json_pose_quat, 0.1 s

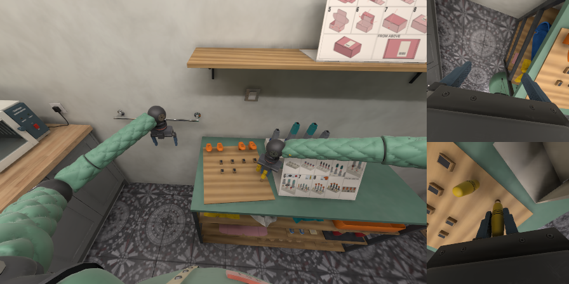R 648 -261 915, 0 0 -100, -50 -87 0, 24. L 760 329 1006, 0 0 -100, 6 -100 0, 110. Base. Camera 147 5 1637, 71 4 -70, 6 -100 0
{"right": {"position": [0.648, -0.261, 0.915], "rotation": [0.000, 0.966, -0.259, 0.002], "gripper": 0.024}, "left": {"position": [0.760, 0.329, 1.006], "rotation": [0.001, 1.000, 0.030, -0.002], "gripper": 0.110}, "base": [0.000, 0.000, 0.000]}

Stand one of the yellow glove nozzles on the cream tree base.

{"right": {"position": [0.655, -0.264, 0.965], "rotation": [0.000, 0.961, -0.276, 0.002], "gripper": 0.016}, "left": {"position": [0.759, 0.329, 1.006]}}
